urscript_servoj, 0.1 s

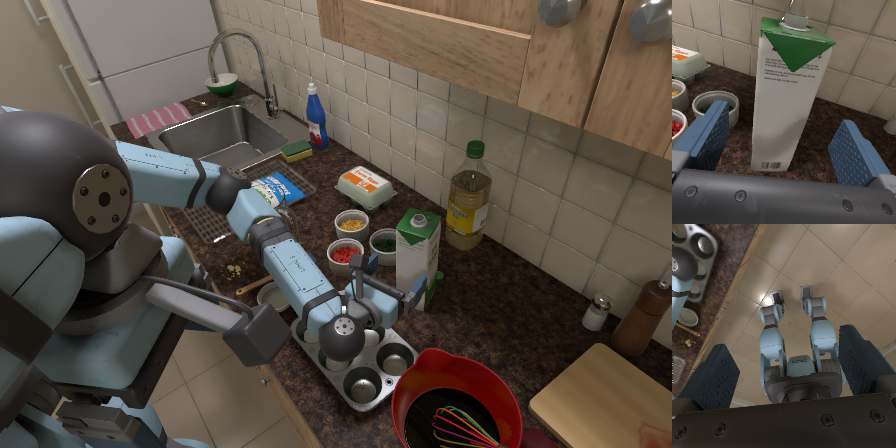R joints 103 18 -85 100 -76 97 -97, 511 -8 1387, 0 0 -100, 0 -100 0, 94. L joints 43 35 -69 86 -29 -108 -78, 655 394 1066, 46 89 -6, 89 -46 -1, 94. Torso joints 501. Camera 689 -145 1667, -19 73 -65, 98 16 -10
servoj([1.7927, 0.3228, -1.4802, 1.7502, -1.3336, 1.6887, -1.6904]) # right
rq_move(0) # right
servoj([0.7507, 0.6191, -1.1991, 1.4984, -0.5115, -1.8881, -1.3553]) # left
rq_move(0) # left
set_torso([0.501])

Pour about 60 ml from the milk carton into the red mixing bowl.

servoj([0.7605, 0.5836, -1.1903, 1.3555, -0.5355, -1.8855, -1.3134]) # left
